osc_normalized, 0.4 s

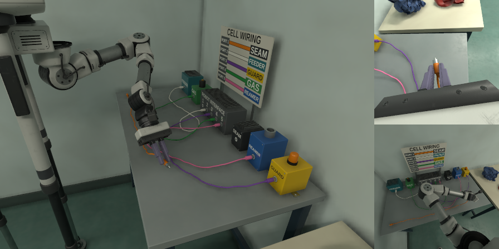R 467 -407 109, 5 -71 -70, -100 -7 1, 13. Base. Camera 190 -971 583, 48 74 -48, 85 -53 3

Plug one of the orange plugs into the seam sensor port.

[0.424, 0.123, 0.015, -0.001, -0.007, 0.447, 1.00, 0.000, 0.000, 0.000]
